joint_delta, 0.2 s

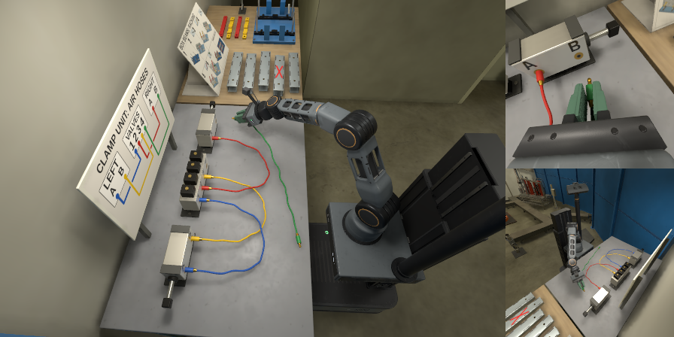R joints 44 29 88 70 25 96, 570 -394 97, 81 -24 -54, -28 -96 0, 13. Torso joints 356. Base. Camera 467 439 924, 4 -57 -82, -100 -4 -2

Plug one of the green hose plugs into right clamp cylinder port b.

R499574400492569454487 B500500500
